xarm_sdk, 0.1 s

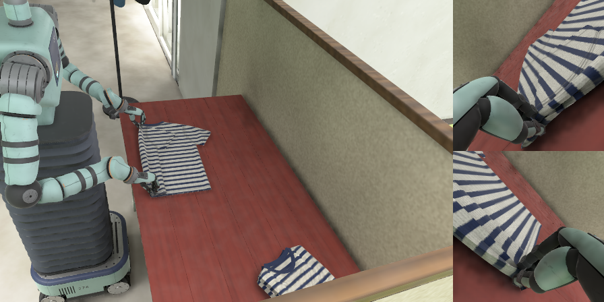R 345 -233 824, 21 0 -98, 98 0 21, 2, tips 12 28 105, 18 42 105, 3 44 107. L 344 198 824, 21 0 -98, -98 0 -21, 2, tips 13 -27 105, 18 -42 105, 3 -42 107. Base. Camera 254 -1164 1818, 29 71 -64, 95 -28 11
right.set_servo_cartesian([345.1, -232.6, 823.7, 167.7, -0.2, 89.9])
right.set_gripper_position(19)
right.move_thumb(12.5, 28.5, 105.2)
right.move_index(18.0, 42.0, 105.4)
right.move_middle(2.7, 43.7, 107.0)
left.set_servo_cartesian([344.1, 197.9, 823.8, -167.7, 0.0, -90.3])
left.set_gripper_position(17)
left.move_thumb(12.5, -27.5, 105.0)
left.move_index(17.9, -41.6, 105.3)
left.move_middle(3.1, -41.8, 106.5)
base.move(0.0, 0.0, 0.0)

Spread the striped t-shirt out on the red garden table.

right.set_servo_cartesian([344.4, -233.1, 823.7, 167.7, -0.2, 89.9])
right.set_gripper_position(21)
right.move_thumb(12.9, 28.0, 103.2)
right.move_index(17.9, 51.6, 105.5)
right.move_middle(3.5, 54.3, 105.0)
left.set_servo_cartesian([343.8, 198.7, 823.8, -167.7, 0.0, -90.3])
left.set_gripper_position(22)
left.move_thumb(13.0, -27.5, 103.0)
left.move_index(17.4, -52.3, 105.4)
left.move_middle(3.0, -54.9, 104.9)
